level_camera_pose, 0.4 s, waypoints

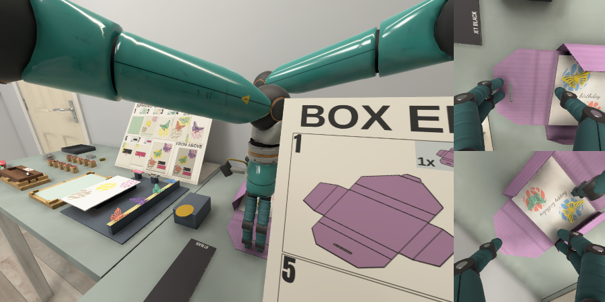R 125 193 418, 10 100 0, -88 9 -48, 90, tips 0 -54 146, 12 53 146, -12 53 147. L 67 242 260, 0 100 2, 35 -2 94, 82, tips 0 51 145, 12 -49 146, -12 -48 147. Base. Camera 261, 0 30 95, 100 0 0
R531548355510600500412509452090t500500500i500500500m500500500 L517561315500600502535498594082t500500500i500500500m500500500 B500500500

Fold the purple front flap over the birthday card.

R533548355507600500422506438089 L516559314500600502535498594066t500490493i500513490m500510492
